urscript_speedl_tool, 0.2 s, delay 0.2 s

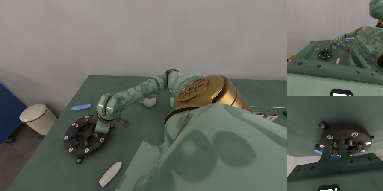R -201 466 276, -46 88 16, -5 15 -99, 25. L -334 121 -172, 39 7 92, 91 12 -40, 110. Base. Head -61 44. Camera 530, 0 69 72, 100 0 0

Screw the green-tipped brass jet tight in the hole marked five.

speedl(in_tool([-0.012, 0.001, 0.007, -0.41, 0.89, -0.68]), a=5) # right
rq_move(197) # right
speedl(in_tool([0.000, 0.000, 0.000, 0.00, 0.00, 0.00]), a=5) # left
rq_move(0) # left
set_base([0.000, 0.000, 0.00])
set_head([0.00, 0.00])
